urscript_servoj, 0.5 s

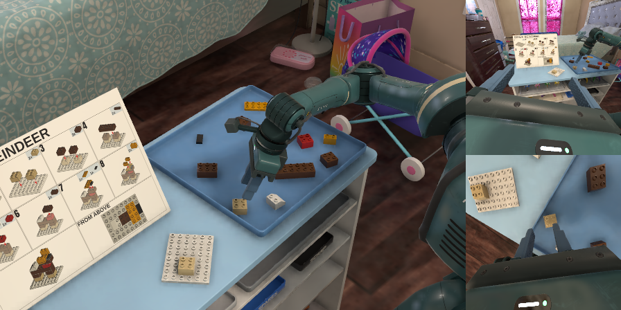R joints 46 59 -45 121 -120 92 47, 448 -267 92, 32 2 -95, 4 -100 -1, 37. L joints -34 50 48 130 129 -51 113, 361 292 266, 62 -78 -7, -77 -59 -24, 110. Torso joints 251. Base. Camera 481 741 1039, 0 -76 -65, -100 -1 2
servoj([0.8008, 1.0228, -0.7801, 2.1076, -2.0864, 1.6125, 0.8150]) # right
rq_move(168) # right
servoj([-0.5880, 0.8656, 0.8351, 2.2762, 2.2492, -0.8889, 1.9719]) # left
rq_move(0) # left
set_torso([0.251])
set_base([0.000, 0.000, 0.0000])

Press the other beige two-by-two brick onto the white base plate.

servoj([0.7240, 1.0980, -0.7714, 2.1106, -2.0860, 1.5140, 0.7681]) # right
servoj([-0.5888, 0.8660, 0.8354, 2.2770, 2.2480, -0.8879, 1.9729]) # left
set_base([0.000, 0.000, 0.0003])
